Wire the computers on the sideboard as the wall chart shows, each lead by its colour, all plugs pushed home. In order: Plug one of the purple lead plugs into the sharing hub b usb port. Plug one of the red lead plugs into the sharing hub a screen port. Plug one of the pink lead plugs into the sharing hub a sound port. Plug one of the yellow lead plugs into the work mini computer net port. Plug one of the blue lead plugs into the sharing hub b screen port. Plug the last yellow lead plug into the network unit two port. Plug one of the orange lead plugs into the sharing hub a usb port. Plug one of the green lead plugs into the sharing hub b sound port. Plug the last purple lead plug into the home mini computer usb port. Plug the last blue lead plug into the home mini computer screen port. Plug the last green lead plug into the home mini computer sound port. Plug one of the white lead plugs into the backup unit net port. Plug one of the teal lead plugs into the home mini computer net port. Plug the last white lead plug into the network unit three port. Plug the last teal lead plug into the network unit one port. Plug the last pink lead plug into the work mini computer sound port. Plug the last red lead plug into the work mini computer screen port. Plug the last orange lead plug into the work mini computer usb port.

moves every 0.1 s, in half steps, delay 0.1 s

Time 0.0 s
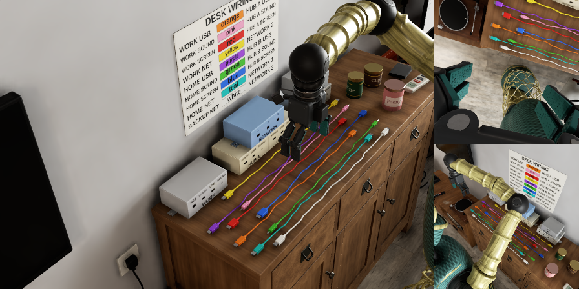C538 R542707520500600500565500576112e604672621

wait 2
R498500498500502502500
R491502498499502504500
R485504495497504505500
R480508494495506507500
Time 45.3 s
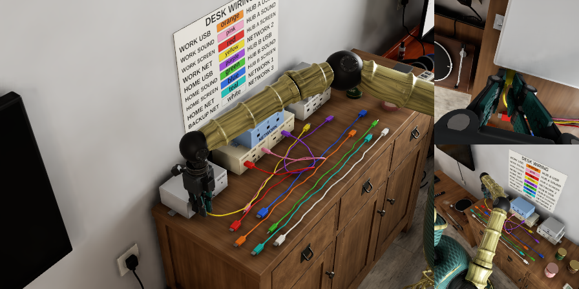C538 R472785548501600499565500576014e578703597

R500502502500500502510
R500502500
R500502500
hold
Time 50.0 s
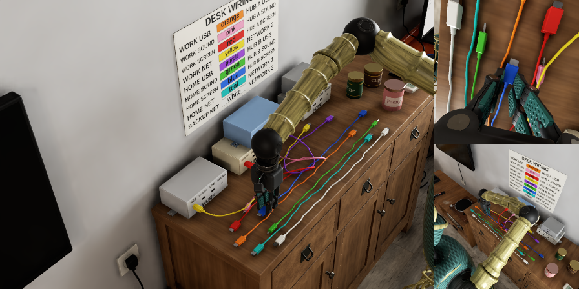C538 R521789554501600500425501566019e600698638

R507456529500544500500e528468514
R509458539500560500500e532462515
R508460545500568500500e536456514
R509462547500572500500e536456512
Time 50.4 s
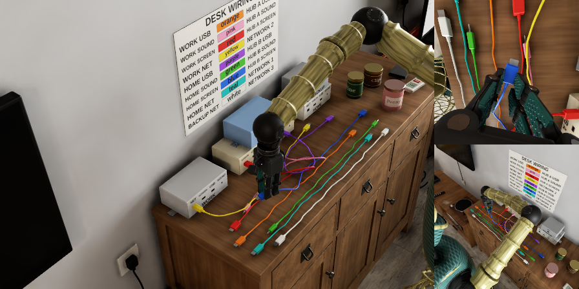C538 R523780561500600499453501588019e606691641

R509462547500574498500e538456512
R511464549500572498500e539456510
R512464551500572500500e541456509
R514466552500568500500e543458511
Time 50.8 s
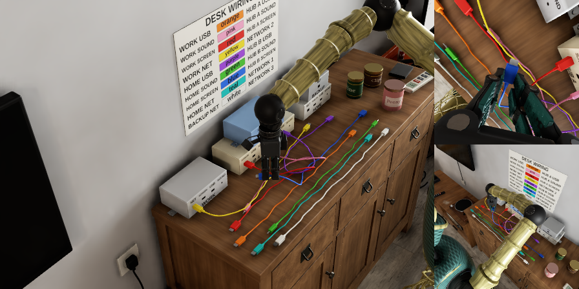C538 R525772572500600499507501600019e614681644

R523472565500560500500e550464519
R532480579500548500500e559472534
R546490596500534500500e570482548
R555500606502526498500e578494556
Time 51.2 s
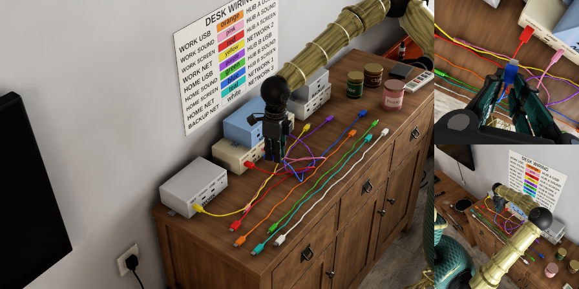C538 R531767587500600499547501588019e625673648

R558516610502520498500e577506558
R555530606500516498500e573512557
R546544596500514498500e561518550
R536556584502512500500e542526542
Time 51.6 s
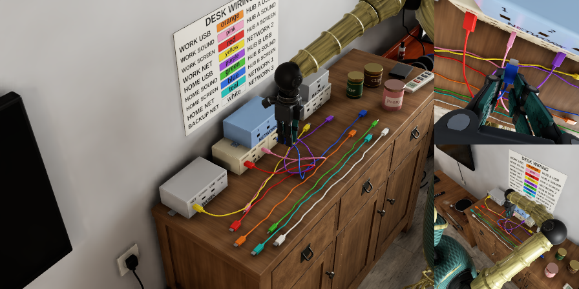C538 R543771611500600498560501580019e642673661

R515556566502508500500e521528530
R500550547502506500500e502526518
R490534529
R489520515
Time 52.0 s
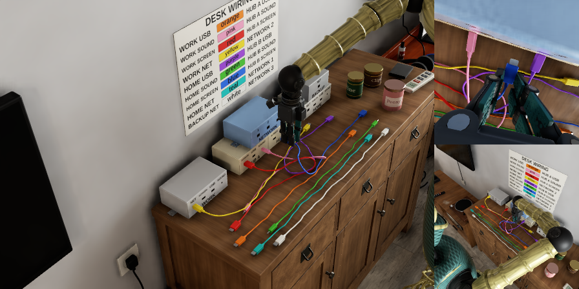C538 R546783624501600499564501576019e648680668

R493508506
hold
hold
hold
hold
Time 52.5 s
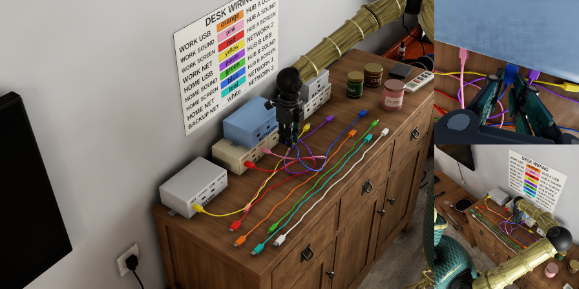C538 R545784625500600499564500576019e647681669

hold
R498498498
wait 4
R493502497
R487504497
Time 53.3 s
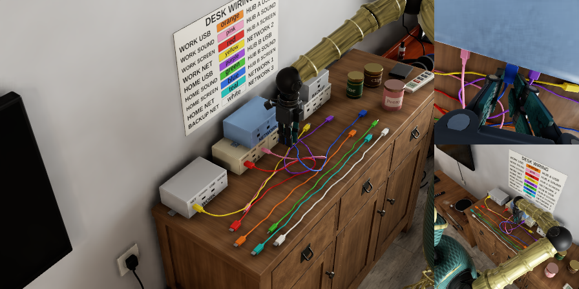C538 R544784625500600499564500576019e647681668

R487504499498500498500
R491500504
R490498510
R488500511
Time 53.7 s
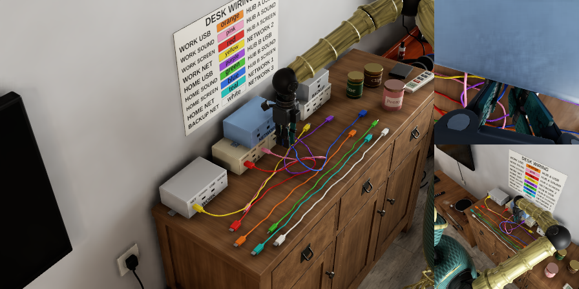C538 R542785625501600498564501577019e644682668

R484500512
R483502514502500502500
R485502514
hold
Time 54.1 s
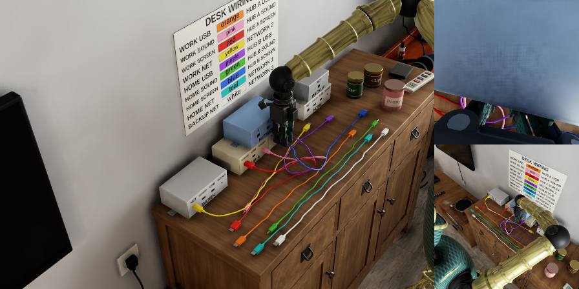C538 R540785627502600498564501576019e643683668

hold
R497502503e503504503
R502502498502500502510
R502500498500500502500
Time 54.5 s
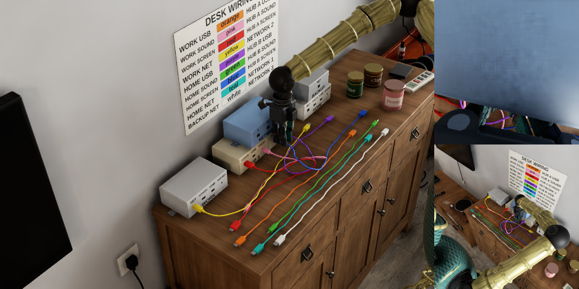C538 R540785627501600498564500576019e643683668

R502500498
hold
hold
R502490498
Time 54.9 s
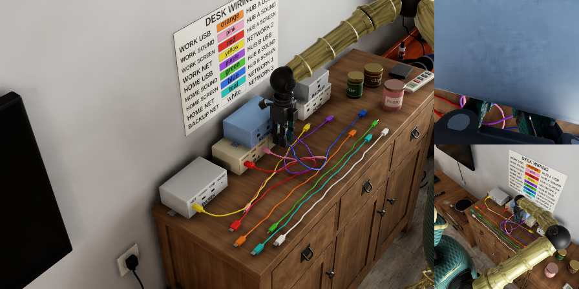C538 R540785627501600498564501576029e644683668

R505478497
R517466492500506500500
R527460492500514500500e528474498
R535464502500530500500e537470500
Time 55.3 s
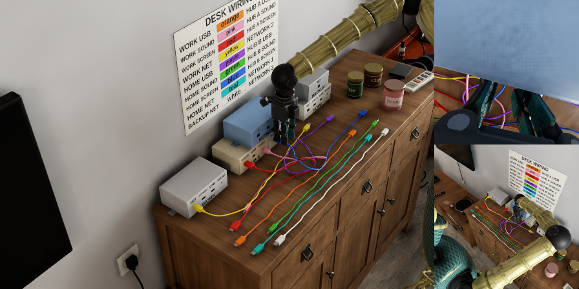C538 R542781626501600498566501575029e646680667

R539474518500546500500e543468500
R537484535500562500500e543470500
R533492548502572500500e541474501
R531496556502576498500e539476499
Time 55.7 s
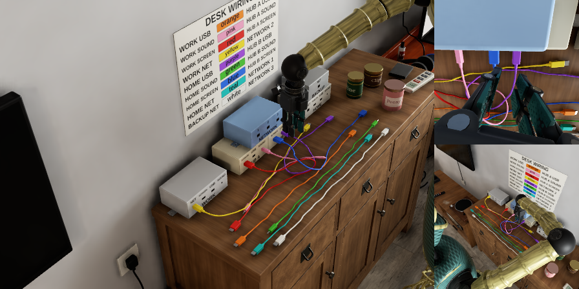C538 R550775630500600499587501550029e655673668

R531498556500576498521e536476496
R529496557500576500500e536476494
R529496557500574500500e534476494
R527496553500570500500e529476493
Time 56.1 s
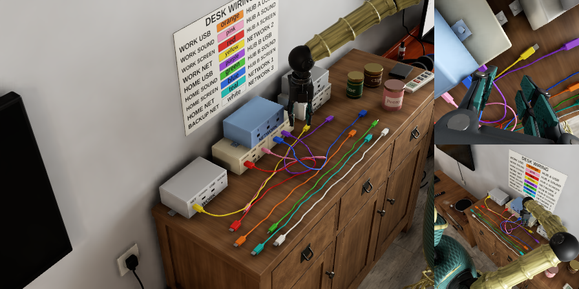C538 R556774642500600499600500494050e664668667

R523498548502564500500e523480493
R518498533502546500500
R511498520500528500500
R506498509500514500500
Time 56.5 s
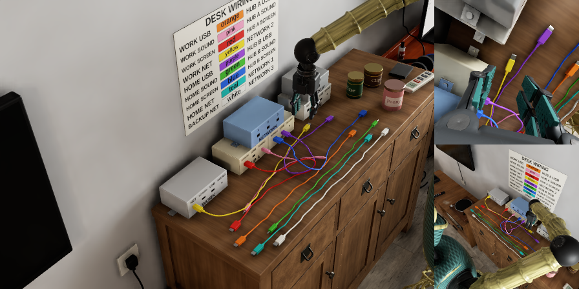C538 R561774652500600499587500450050e669664666

hold
hold
hold
R497512497502500502474
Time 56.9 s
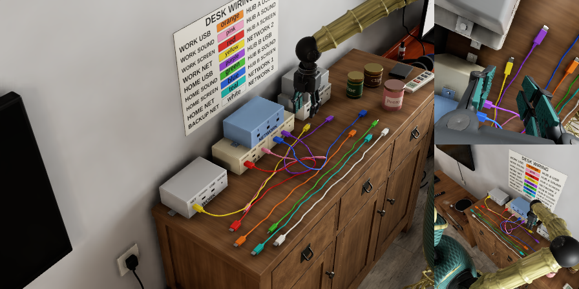C538 R562774653500600499583500445050e670663665

R496526493505500505500
R497542488508500506500e489502498
R497554488508500508500
R498560492504500507500
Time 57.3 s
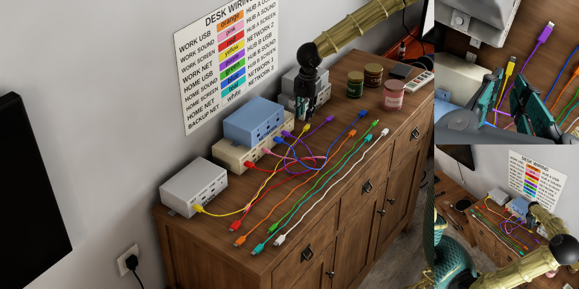C538 R562779652497600502583504445024e668663665

R499558496e477516505
R500544498e483516506
R500526500e489510505
R500510500e496504501
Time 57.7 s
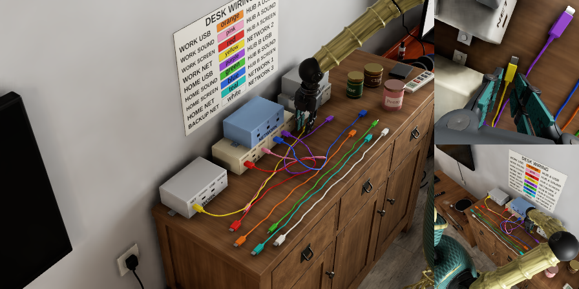C538 R561791651494600504583507445024e663666665

hold
hold
R500500500502500500476
hold
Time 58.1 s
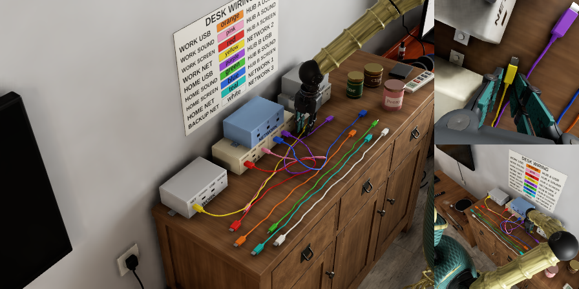C538 R561793651493600504583507445024e663667665

hold
hold
hold
hold
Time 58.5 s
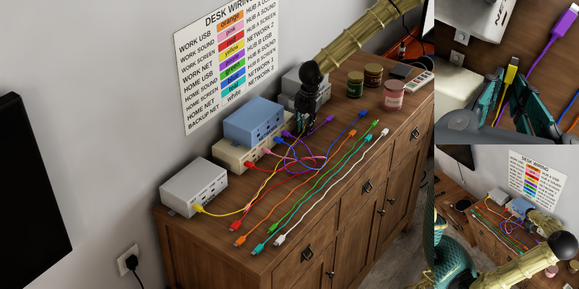C538 R561793651494600504583508445015e662666665

R500500498
hold
hold
R503492495
R506486492498496500500
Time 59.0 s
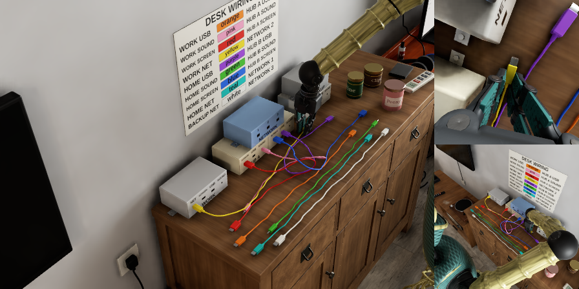C538 R561793651494600505583508445014e662666665

R513476485498484498500e525502511
R517472476497470497500e528506514
R517470467496452493500e524510517
R516472463496436491500e519518518
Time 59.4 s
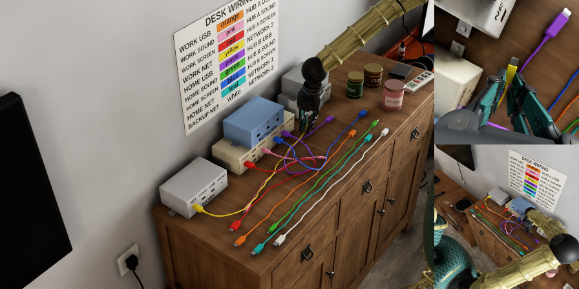C538 R564788648494600503589506455014e667666666

R507472468496428491500e510520518
R496470472498426492500e501520514
R484466475499424496500e497520513
R478466476500424498500e492518510
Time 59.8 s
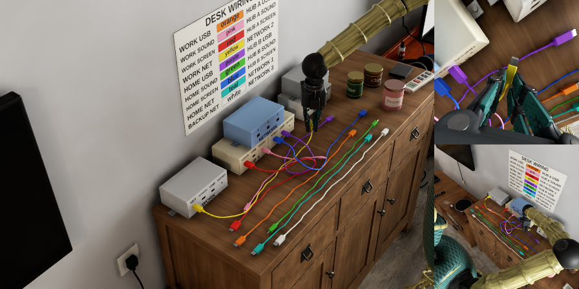C538 R566781641499600499600501506014e669669670

R477468481500428500500e490516509
R478472484500438500500e491514506
R483478489500454500500e493510504
R490486492500470500500e495506503
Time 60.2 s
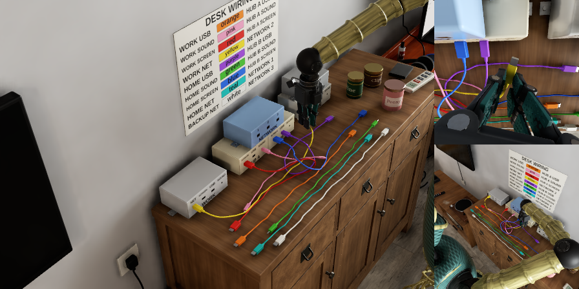C538 R561774637500600499583500556014e667673672

R495492495
R498498498500496500500
hold
hold
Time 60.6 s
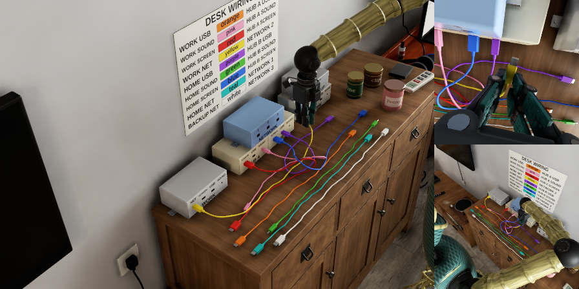C538 R560772636500600499575500567014e667674672

R494496493500498500500
R489492486500496500500
R478488474500492500500
R468482466500488502500
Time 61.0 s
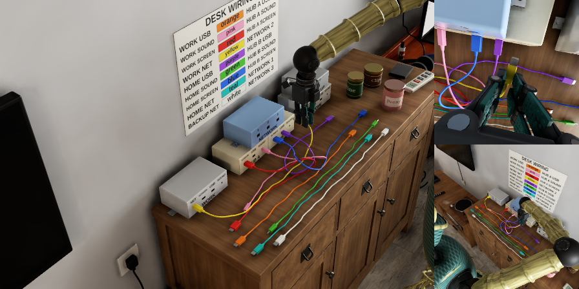C538 R558772634500600499573500568014e665673671

R460480460500486502500e462498484
R457482456500486500500e457500483
R456490459500490500500e452498478
R456494461e454498478
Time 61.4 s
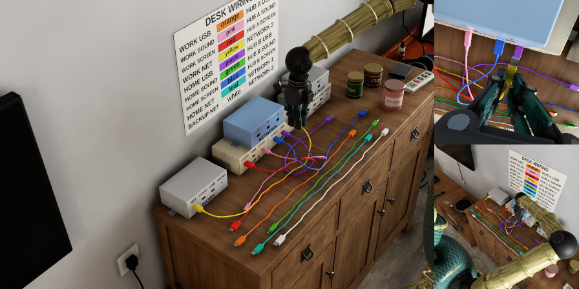C538 R550768626500600499566501575014e657672667

R459496464500498502500e458498479
R462498470e463498480
R470500478500500502500e472500484
R482500486e481502490
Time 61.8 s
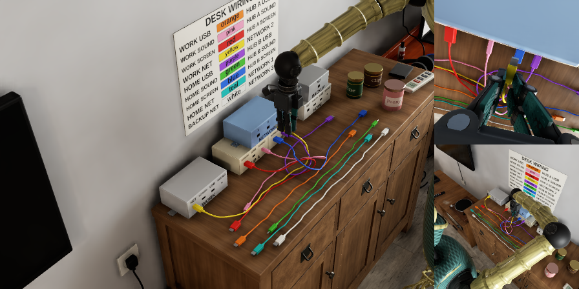C538 R541767619500600500564501576014e647672663

R492500494
hold
hold
R494502501
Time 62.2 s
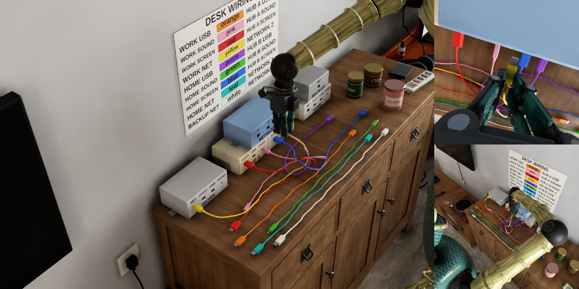C538 R539767617499600500565501576014e645672661

R490504502
R489502505
R491500506
R491500506
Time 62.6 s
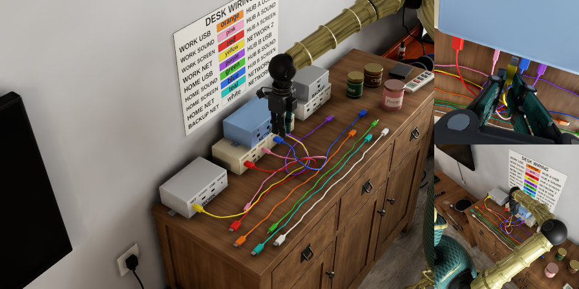C538 R537768618499600500565501576014e643672661

R490500509502500500500
R488500509
R485500514
R479500517
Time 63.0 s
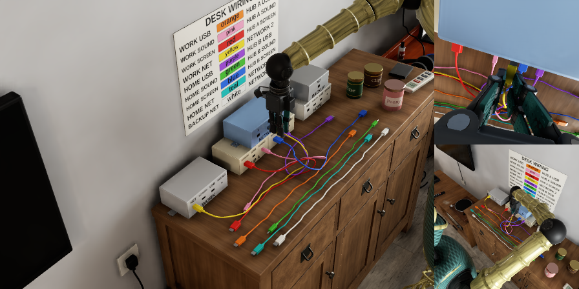C538 R536768619500600500565500576014e642673660

R476500522e495510505
R476502520e499508504
Re500502502
R493502506
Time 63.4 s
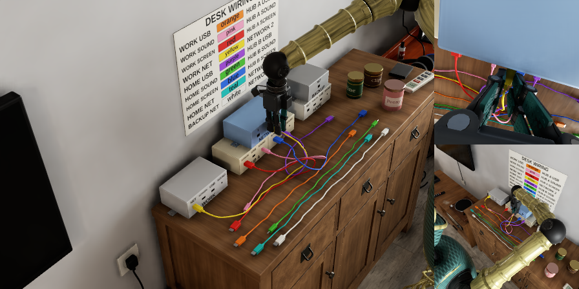C538 R533767621500600500565500576014e641674661

hold
hold
R497502503
R500502500500500502510
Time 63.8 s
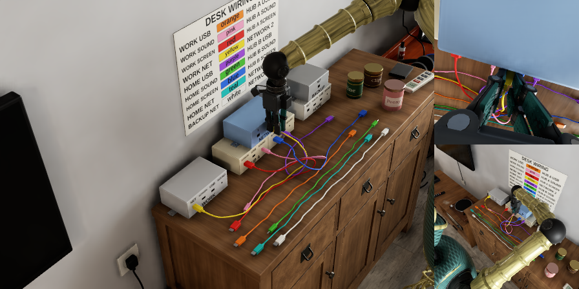C538 R533767621500600500565500576014e641674661

R502502500
hold
hold
R500496498
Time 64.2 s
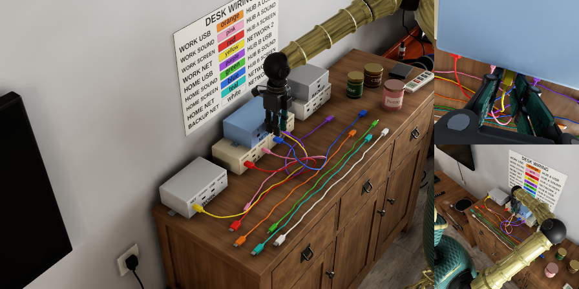C538 R534768621499600500565500576024e641674661

R502490498
R507480494
R523468491500506500500
R541462489500514498500
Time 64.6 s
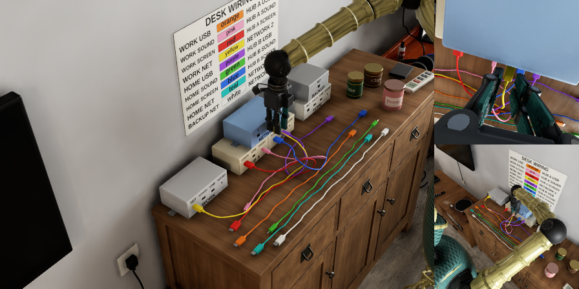C538 R535765620499600500565500576024e642673660

R567472497498530498500e559470509
R589486513498548500500e582470516
R604506532498564500500e594468516
R610520543500574498526e597470513
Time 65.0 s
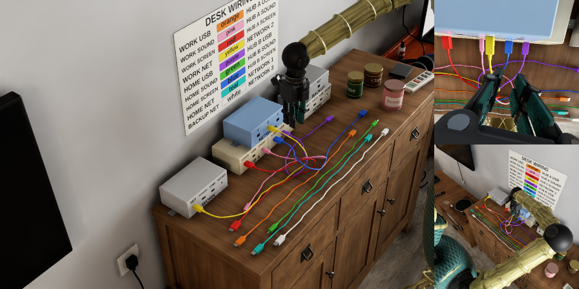C538 R551760621499600500583501555024e655666662

R613532544500578498500e597474511
R613538546500580498500e596478509
R613542548500580498500e594480505
R609542547500578498500e591484502
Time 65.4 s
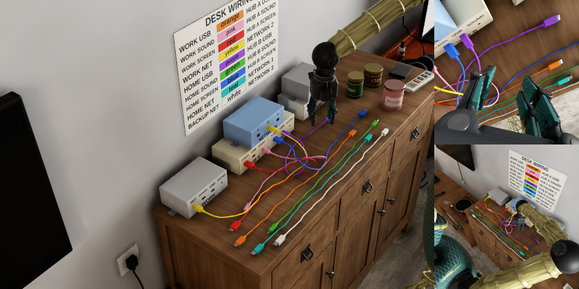C538 R575768631499600499600501499050e677660664

R602540542500572498500e584486499
R590534537500564498500e573490496
R568526530502548498500e554492496
R543516519502530498500
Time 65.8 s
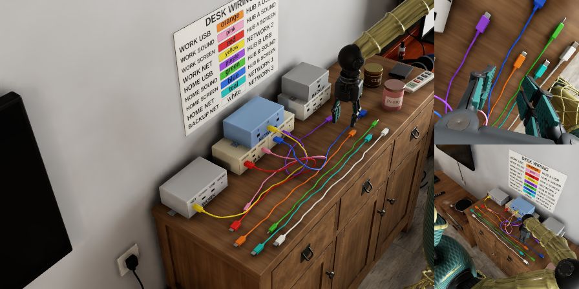C538 R596776640499600499586500450050e696657664

R518508508
R502502502502504500500
hold
hold
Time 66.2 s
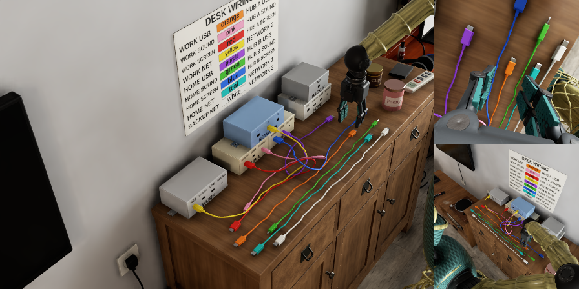C538 R600778641500600499581500441050e700656664

R500512498500502498475
R501528496500506498500
R499544494500508500500e473508506
R499552494500510500500e467510509
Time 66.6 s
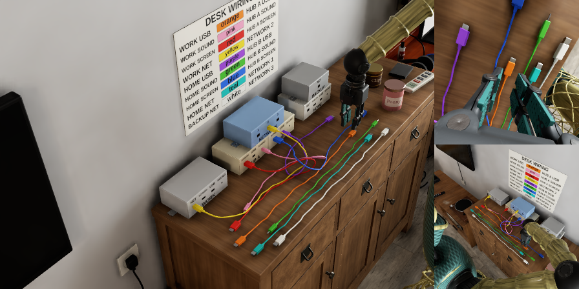C538 R600782641501600499579499439025e697656664

R501548496500508500500e466508506
R499536496500504500500e476506503
R500522498
R502514500
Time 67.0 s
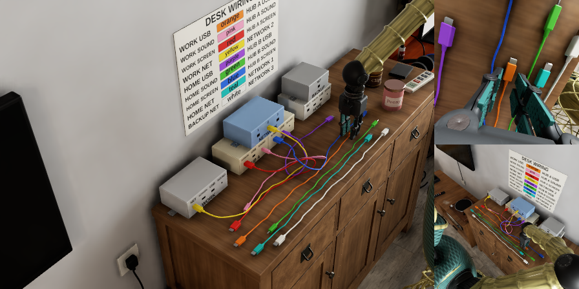C538 R600791640501600499576499435025e691658665

R500508500
hold
hold
R500498500500500500475
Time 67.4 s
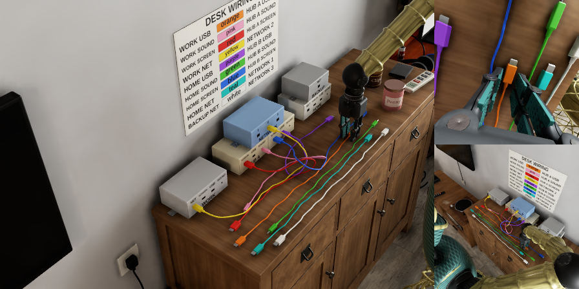C538 R600793640501600499576499435025e689659665

hold
hold
hold
hold
